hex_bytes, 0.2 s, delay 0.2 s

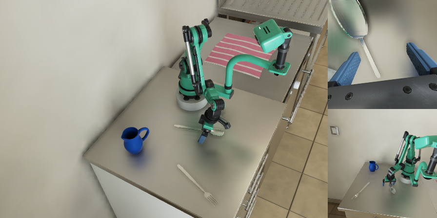R 61 956 770, -28 95 11, -28 3 -96, 76. Camera 1885, -7 72 69, 100 10 0

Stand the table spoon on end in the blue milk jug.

8117FC8067EC7EB814009
